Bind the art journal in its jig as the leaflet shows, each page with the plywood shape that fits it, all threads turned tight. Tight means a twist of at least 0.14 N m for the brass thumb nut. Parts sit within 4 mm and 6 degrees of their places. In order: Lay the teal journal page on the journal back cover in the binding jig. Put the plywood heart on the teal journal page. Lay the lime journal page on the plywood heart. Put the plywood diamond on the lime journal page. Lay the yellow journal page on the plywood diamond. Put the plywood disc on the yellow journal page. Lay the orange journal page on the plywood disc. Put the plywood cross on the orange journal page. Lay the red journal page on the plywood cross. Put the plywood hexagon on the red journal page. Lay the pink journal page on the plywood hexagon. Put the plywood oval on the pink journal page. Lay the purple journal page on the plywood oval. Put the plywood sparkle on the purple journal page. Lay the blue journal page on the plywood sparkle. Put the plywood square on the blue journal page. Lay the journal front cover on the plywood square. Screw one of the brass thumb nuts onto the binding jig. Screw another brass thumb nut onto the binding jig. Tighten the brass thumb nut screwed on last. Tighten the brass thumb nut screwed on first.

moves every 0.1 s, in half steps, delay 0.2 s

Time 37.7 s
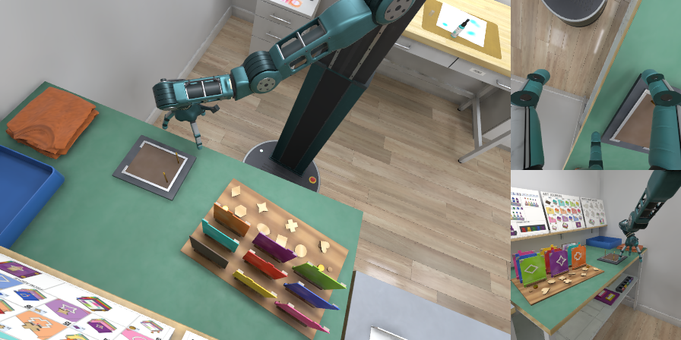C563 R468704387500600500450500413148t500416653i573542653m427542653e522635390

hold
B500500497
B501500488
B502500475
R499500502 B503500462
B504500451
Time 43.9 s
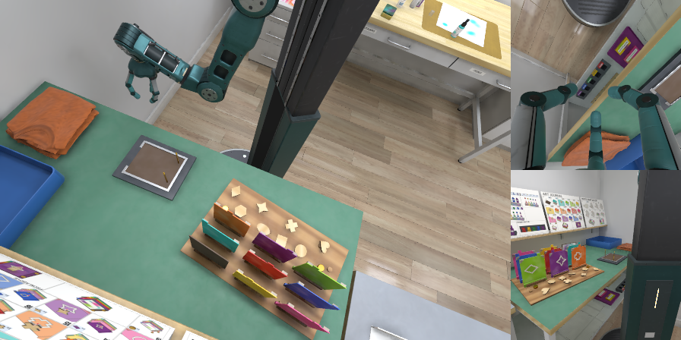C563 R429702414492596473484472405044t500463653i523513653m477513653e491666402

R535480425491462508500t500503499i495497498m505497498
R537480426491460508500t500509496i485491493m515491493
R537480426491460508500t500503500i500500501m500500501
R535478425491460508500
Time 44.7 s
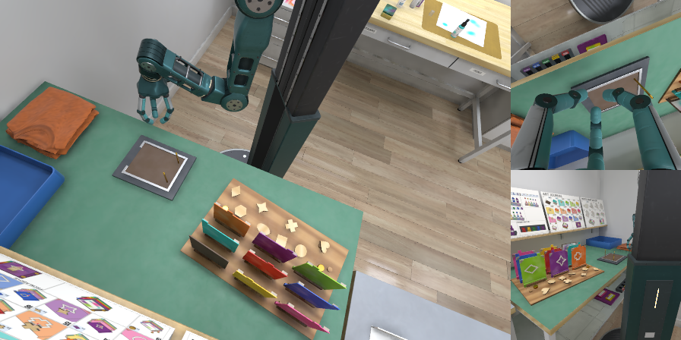C563 R444692383500592460540464416025t500478652i517510652m483510652e506668398

R533476424491460508500
R535476427491462508500
R535478427491462508500
R535478427491460508500
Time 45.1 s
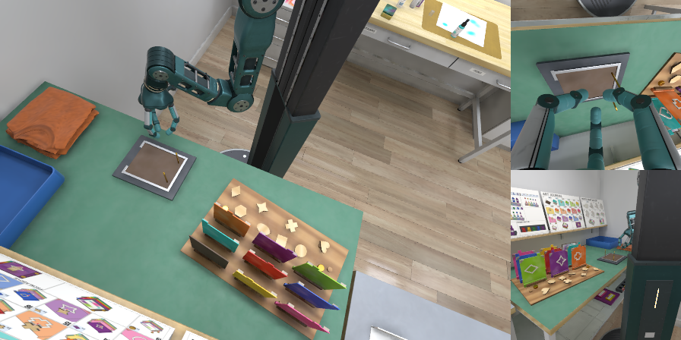C563 R451688367506590457564463432027t500478653i519511652m481511652e509668398

R537476427489460507500
R538476430489462507500
R538478430491462508500
R538478430491460508500
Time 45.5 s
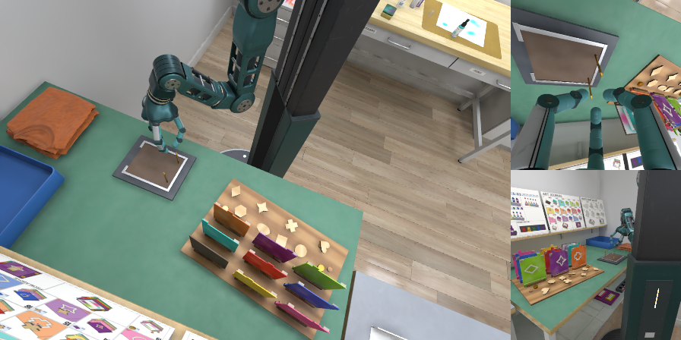C563 R458683352513588454582464455028t500478653i519511652m481511652e508668397

R538476430491460508500
R537476432491462508500
R538476430491462508500
R538476430491462510500
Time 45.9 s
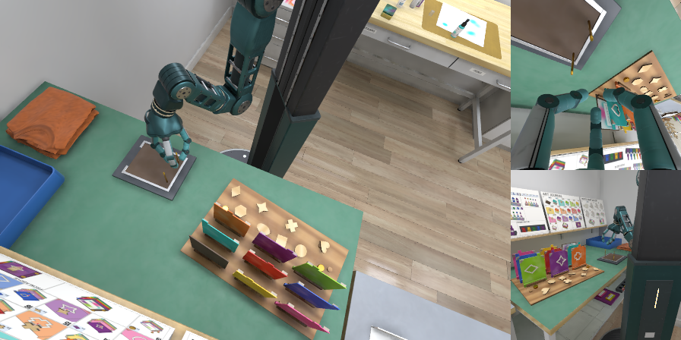C563 R467678338521587455593468481028t500478653i519511652m481511652e506668394

R536476429491460510500
R536476429491460508500
R535474431491462508500
R535476431491462510500
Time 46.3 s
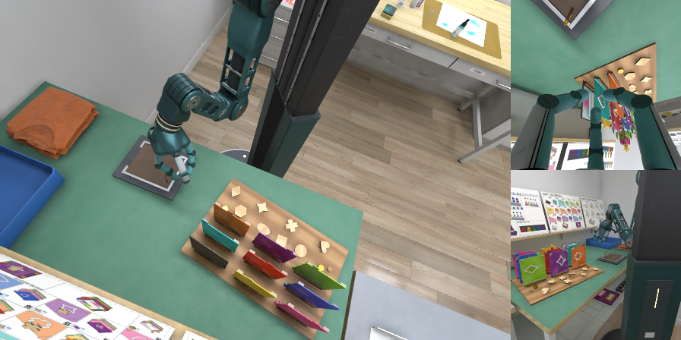C563 R474673323528586457596474510028t500478653i519511652m481511652e502667386

R537478434491462510500
R537480438491462508500
R536482442491462508500
R535488446491462508500
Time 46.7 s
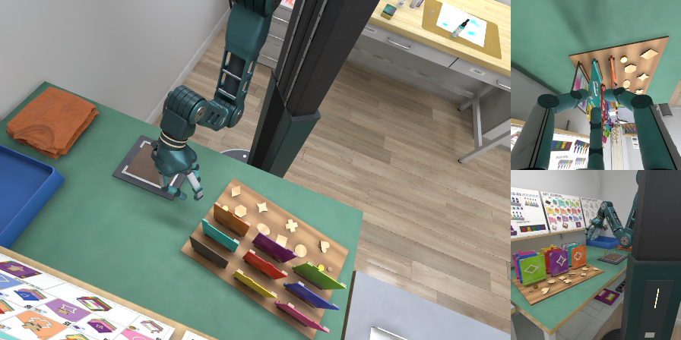C563 R482669309533586461591482537028t500478653i519511652m481511652e500665378

R533492452493462508500
R531498459493462508500
R530502463493462510500
R530510469493462510500
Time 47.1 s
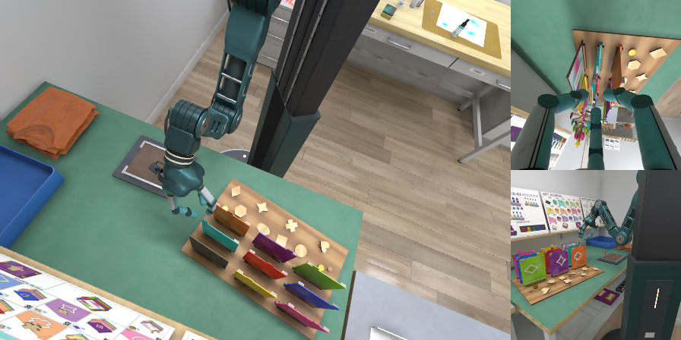C563 R489667299538586467578489562028t500478653i519511652m481511652e499663371

R528514475493462510500
R523516480493466508500
R517512484494474507500
R511508491497484503500
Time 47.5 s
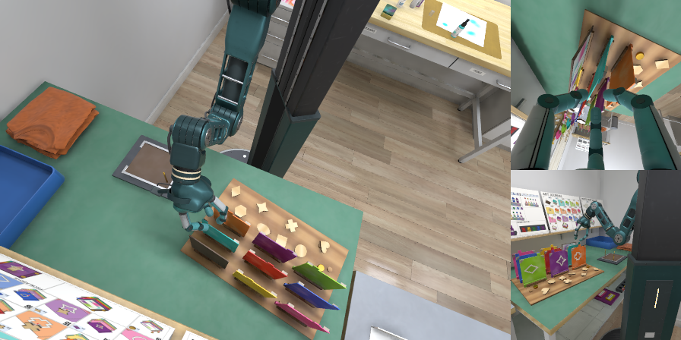C563 R495670294540588474559498581028t500478653i519511652m481511652e500662369

R505506497499492502500
R502502499
hold
hold
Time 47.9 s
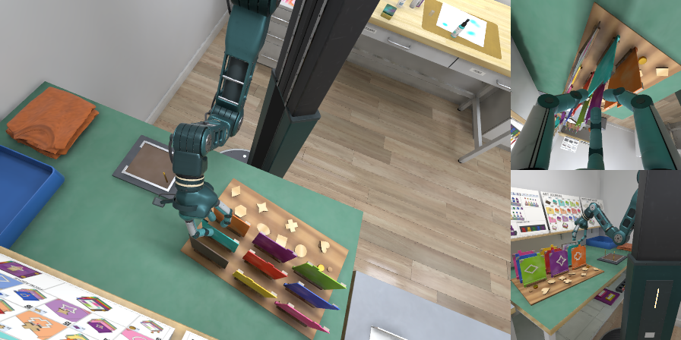C563 R497671292540588476553500585028t500478653i519511652m481511652e500662369

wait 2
R501514502498500499500
R501530502
R501542502
R501544502t500503500i498499500m502499500
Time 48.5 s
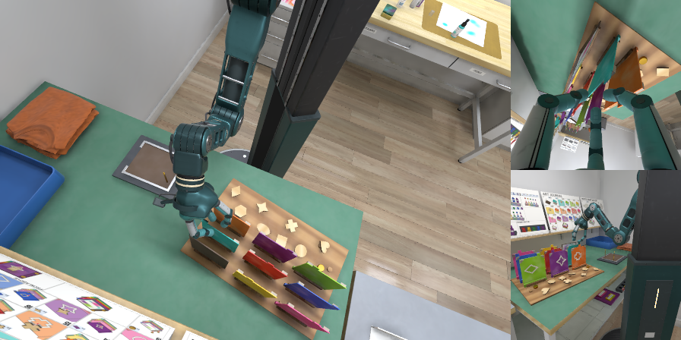C563 R497673293540588475553500585028t500478653i519511652m481511652e501663371

R500540500t500506500i496498500m504498500
R499532498m504497500
R499518498t500506500i496498500m504497500
Rt500505500i496498500m505497500
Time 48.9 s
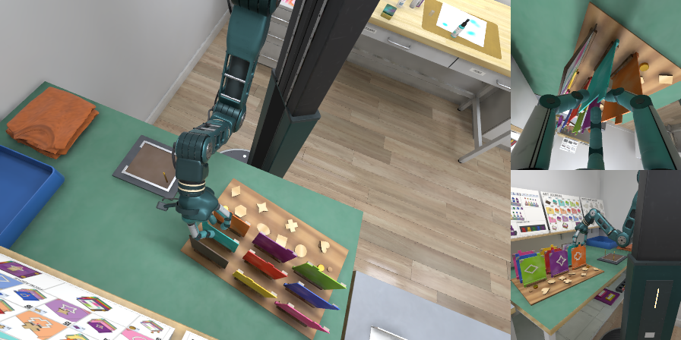C563 R497681293540588475553500585021t500482653i517510652m483510653e502664375

Rt500505500i496498500m505497500
R500500500t500506500i496498500m505497500
Rt500506500i496498500m505497500
Rt500502500i496497500m505497500
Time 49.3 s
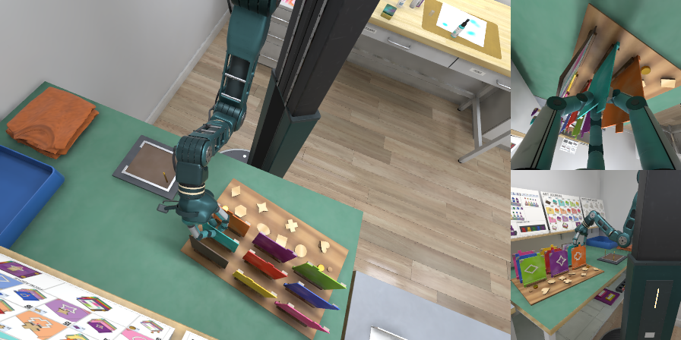C563 R497683292540588475553500585010t500488653i512507652m489506653e503665376

Rt500500499i498499500m506496499
Rt500508496i493496496m509495495
Rt500519489i481489486m520488484
Rt500528482i472484476m529483473
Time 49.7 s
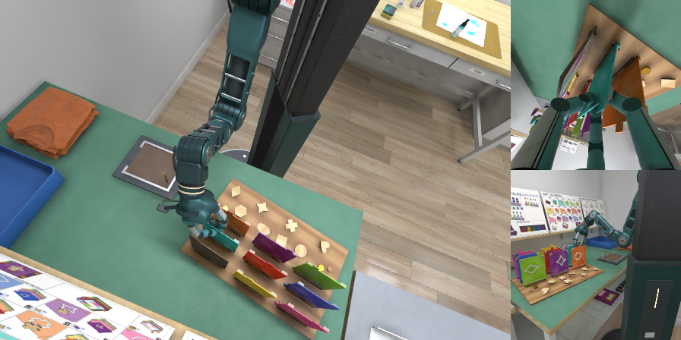C563 R497683292540588475553500585004t500489653i509505653m492504654e503665376

Rt500529481i472484476m530482472
R499498502
R500490500i474485478
R500482500
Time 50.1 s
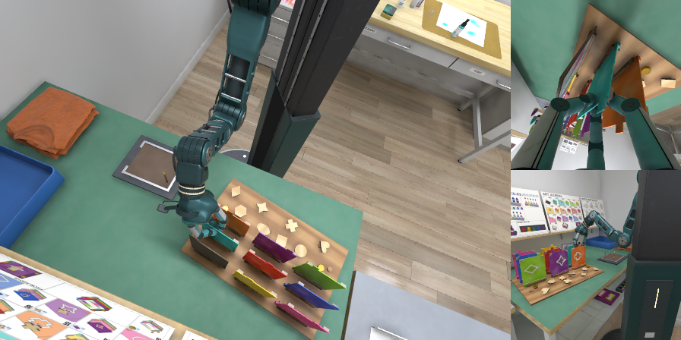C563 R497683292540588475553500585000t500491653i506503650m495503651e503665376

R500478500
R500478500
hold
R500494500
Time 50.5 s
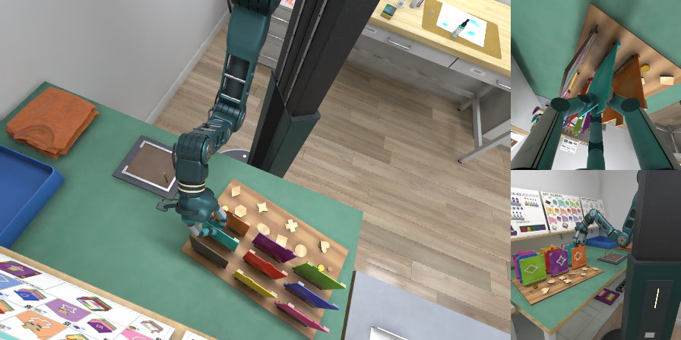C563 R497679292540588475553500585000t500491653i506503650m495503651e502664374

hold
Rt500529480m528483473
Rm528483474
Rt500528481i473484476m529483473
R500496500
R500484500
R495472503501502496500
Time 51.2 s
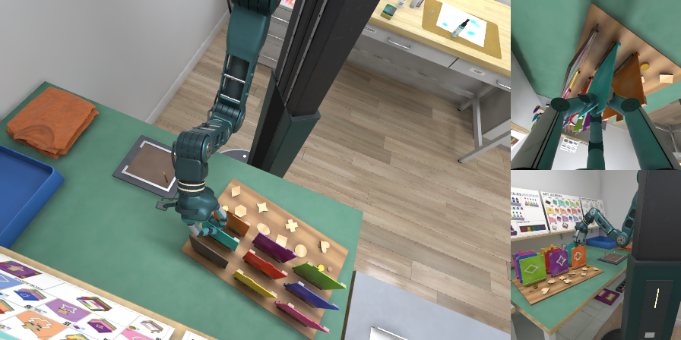C563 R497678292540588475553500585000t500491653i506503650m495503651e502664374

R481472509508510488500
R462480514512518481500
R446486519514522475500
R436490525515522471500
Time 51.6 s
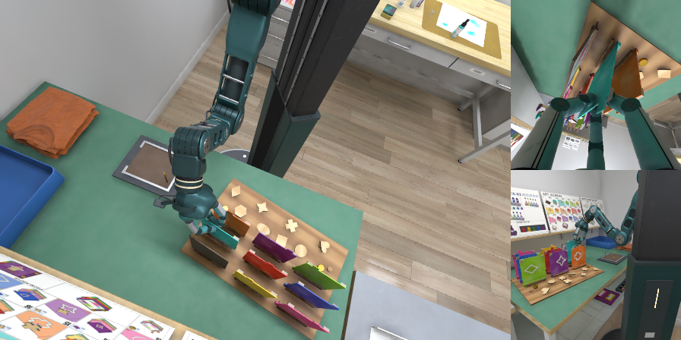C563 R494673294544587476556495582000t500491653i506503650m495503651e498662370

R428496531515522471500
R424500536515522471500
R425504542513522471500
R426506545512522468500
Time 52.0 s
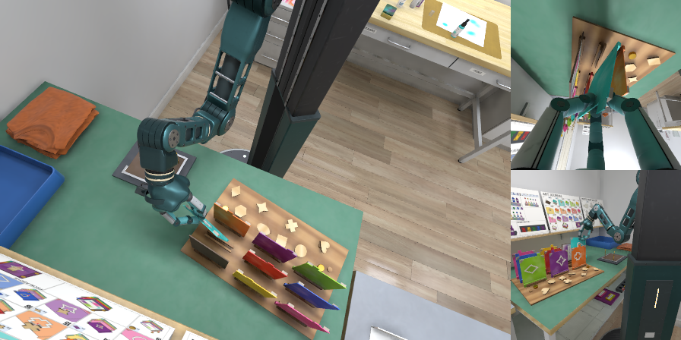C563 R481672299556579476566475571000t500491653i506503650m495503651e490660370

R432508546512522468500
R435510549512520468500
R439510550509520469500
R441512551510520467500
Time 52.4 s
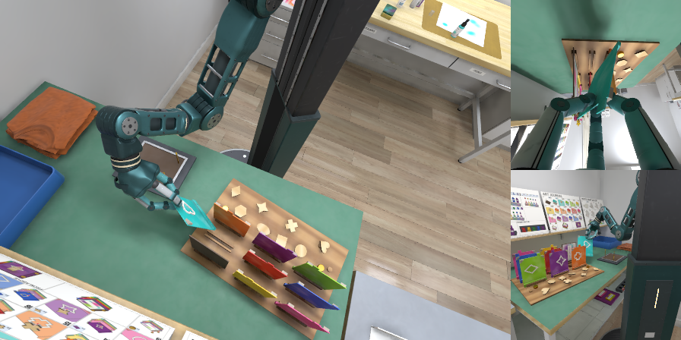C563 R467673308569566472568454557000t500491653i506503650m495503651e481659373

R443512552510520467500
R444512554510520467500
R446512555510520467500
R446512555510520467500
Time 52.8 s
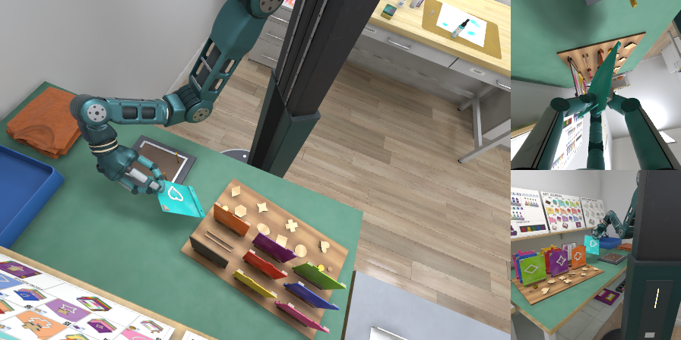C563 R455675319579551465562435544000t500491653i506503650m495503651e473657378

R448514555509522469500
R449516558509522469500
R451516558510520467500
R451516558510520467500
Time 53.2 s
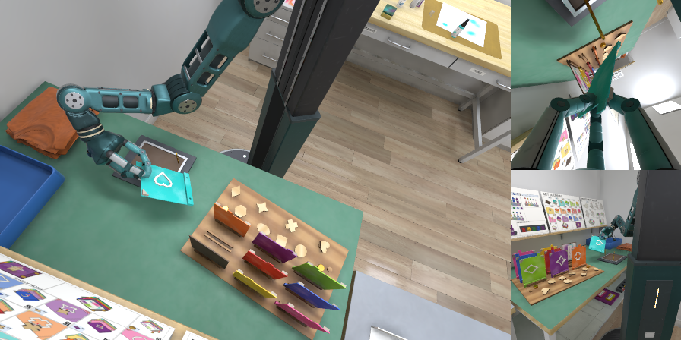C563 R444677330583534455550419531000t500491653i506503650m495503651e466654384

R454516561509522469500
R459518565511522470500
R468520570511522470500
R476524572512524472500
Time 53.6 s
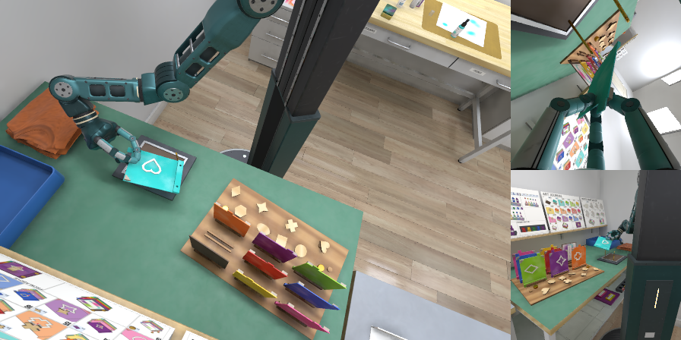C563 R434680342581518444533408519000t500491652i506503650m495503651e458649390

R485532571516526476500
R494538563517526478500
R501536551515524484500
R506530535512518489500
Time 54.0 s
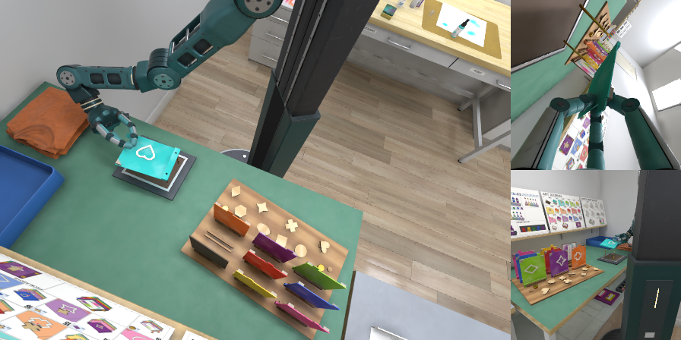C563 R430685357572508431516401505000t500491652i506503650m495503651e455648399

R505518518506510493500
R502508509503504497500
R499504502502502499500
R500502500
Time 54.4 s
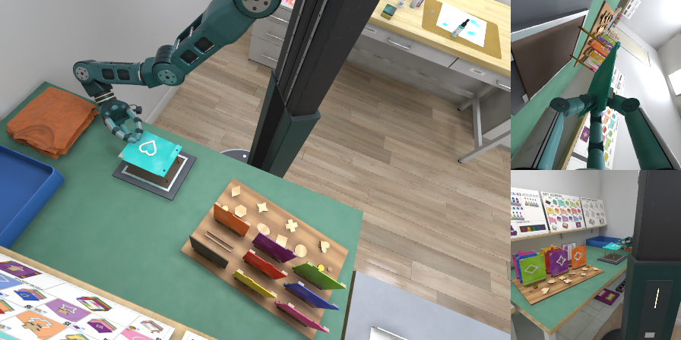C563 R430690363565508424509400497000t500491652i506503650m495503651e457649402

hold
hold
hold
R496506501
R494512500
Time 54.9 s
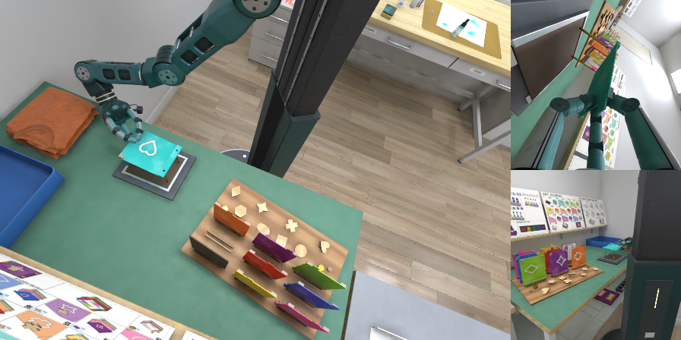C563 R430691363564508424509400496000t500491652i506503650m495503651e458650402

R494514500
R498514501
R500516500501500502500
R502516501
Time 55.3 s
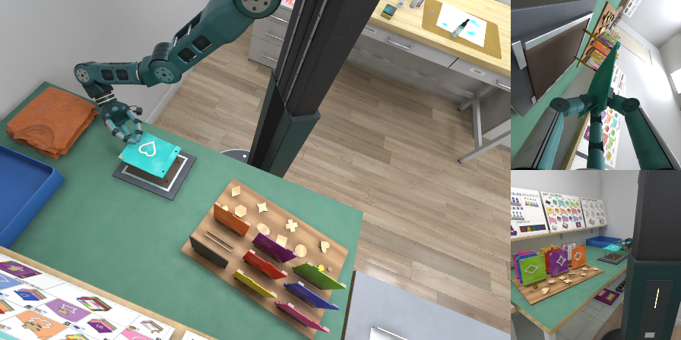C563 R429694363564508424508400497000t500491652i506503650m495503651e455647402

hold
R500504500
hold
hold
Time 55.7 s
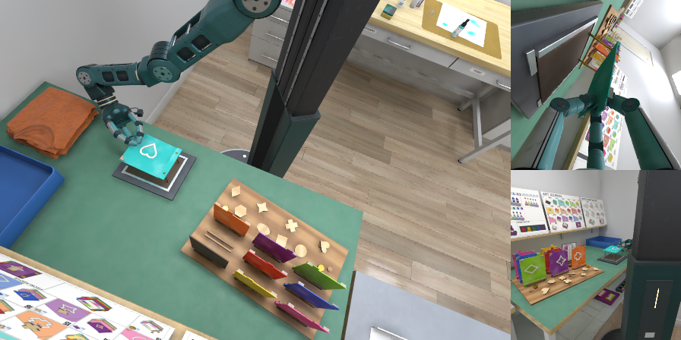C563 R429696363564509424509401496000t500491652i506503650m495503651e455647402

hold
R501498498513498504500t500515492i485491490m516491489
R502498499524498509500t500501500i499500500m501500500
R504508495529498515500t500499500i501500500m499500500
R506520495530500519500t500499499i501501499m499501499
